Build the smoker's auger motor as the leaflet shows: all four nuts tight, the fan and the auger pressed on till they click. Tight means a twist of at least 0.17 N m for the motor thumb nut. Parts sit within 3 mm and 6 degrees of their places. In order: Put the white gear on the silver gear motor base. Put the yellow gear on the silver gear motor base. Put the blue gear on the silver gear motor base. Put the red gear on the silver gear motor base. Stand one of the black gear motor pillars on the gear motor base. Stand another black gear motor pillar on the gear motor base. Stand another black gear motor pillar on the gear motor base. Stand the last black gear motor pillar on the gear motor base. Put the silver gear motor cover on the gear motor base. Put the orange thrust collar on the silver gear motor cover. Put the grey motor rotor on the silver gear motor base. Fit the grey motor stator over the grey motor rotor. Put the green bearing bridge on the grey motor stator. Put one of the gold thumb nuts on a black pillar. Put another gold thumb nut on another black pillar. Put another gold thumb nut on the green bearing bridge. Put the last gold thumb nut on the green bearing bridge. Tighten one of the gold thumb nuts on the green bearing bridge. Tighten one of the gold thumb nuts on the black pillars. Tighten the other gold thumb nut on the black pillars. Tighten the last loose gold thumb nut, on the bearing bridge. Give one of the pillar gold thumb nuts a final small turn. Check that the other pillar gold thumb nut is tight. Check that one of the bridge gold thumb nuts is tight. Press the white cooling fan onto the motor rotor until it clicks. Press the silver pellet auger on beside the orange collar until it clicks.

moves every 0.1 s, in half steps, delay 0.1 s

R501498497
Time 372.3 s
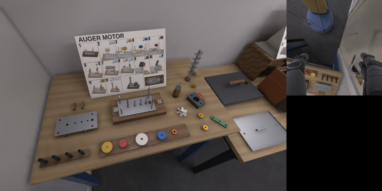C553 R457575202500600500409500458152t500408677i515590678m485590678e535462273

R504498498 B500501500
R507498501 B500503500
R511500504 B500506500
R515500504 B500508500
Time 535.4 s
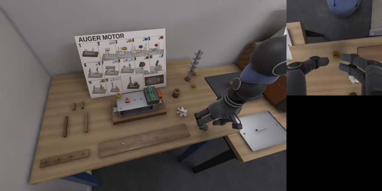C553 R577637316500600500400500492026t500475659i515524660m485523660e674507299

hold
hold
R498516496
R498534495
R498540495
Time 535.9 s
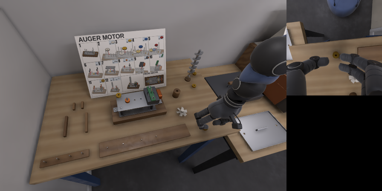C553 R578638316500600500400500492026t500475659i515524660m485523660e674508299

R498536495
R498526495
R498512496
hold
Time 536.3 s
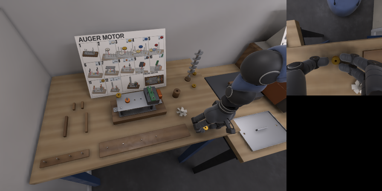C553 R577647315501600500400501493026t500475659i515524660m485523660e672512300

hold
R498498496
hold
hold
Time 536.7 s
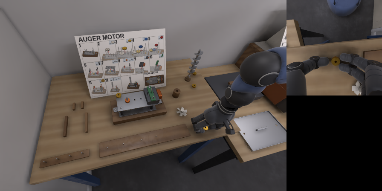C553 R577647315500600500400500492026t500475659i515524660m485523660e672513300

hold
R498496496
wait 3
Rt500505500i500495500m500495500
hold
Ri500495500m500495500
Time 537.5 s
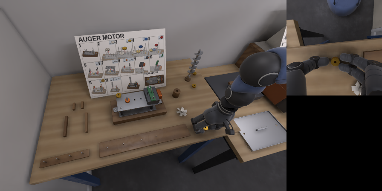C553 R577647315500600500400500492025t500476659i515523660m485523660e672513300

Rt500503500i500495500m500495500
Rt500503500i500495500m500495500
Rt500498500i500495500m500499500
Rt500500499i500499499m500499499
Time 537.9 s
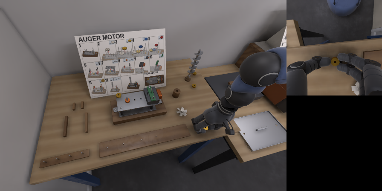C553 R577647315500600500400500492015t500480659i515518660m485517661e672513300

Rt500503498i500498498m500497498
hold
Ri500499499m500498499
Rt500503498i500498499m500498499
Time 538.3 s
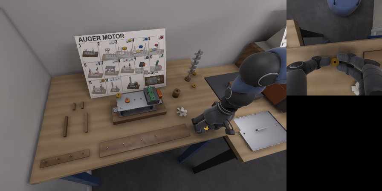C553 R577647315500600500400500492014t500480658i515517660m485516660e672513300

R499494498
R497484497t500504499i500496499m500496499
R490468498t500504499e494482501
R463454501
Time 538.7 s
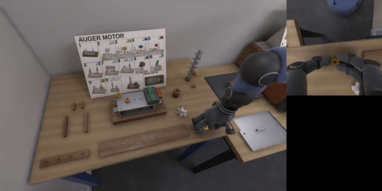C553 R577646315500600500400500492014t500480658i515517660m485516660e672512300

R426444507t500505498m500496498
R399444509
R384450511e393472535
R380458511t500504498i500496498e390474533
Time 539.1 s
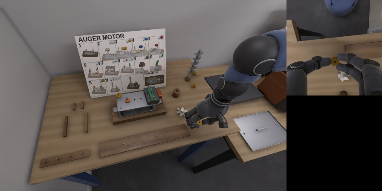C553 R563636317500600500400500492013t500481658i515516660m485516660e661506305

R380462511e390482528
R380464512e392484523
R380466511
R377470510
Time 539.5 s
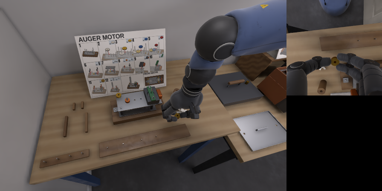C553 R537628320501600500400501493013t500481658i515516660m485516660e636500311

R375474511
R376478512e383494505
R376480512e381494499
R378482512t500505498m500495498e383498494
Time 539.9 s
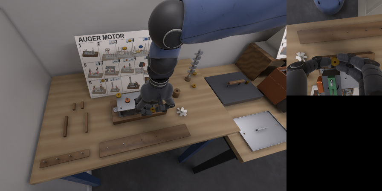C553 R510623323501600499400501493013t500481658i515516660m485516660e611498314

R380488511i500495498
R399492509
R427498504
R459498501
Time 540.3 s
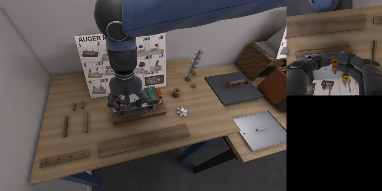C553 R485621326501600499400501493013t500481658i515516660m485516660e586499312

R484498498
hold
hold
hold
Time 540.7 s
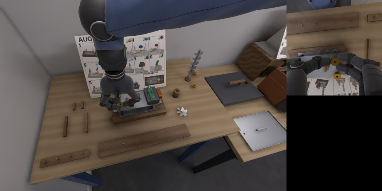C553 R480621327500600500400500493013t500481658i515516660m485516660e581499311

hold
R497500499
R496502500
R497506499
